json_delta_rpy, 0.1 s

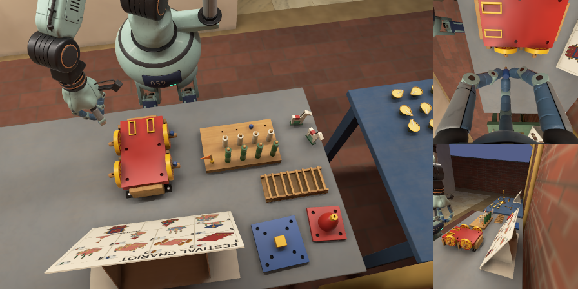R 332 -169 222, 0 1 -100, 88 -48 -1, 9, tips 0 -14 146, 14 7 146, -7 4 143. Base. Camera 854 90 968, -45 7 -89, 16 99 -1

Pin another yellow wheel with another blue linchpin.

{"arm": {"position": {"x": 0.3, "y": -0.1, "z": -23.5}, "grip": 0.00}}
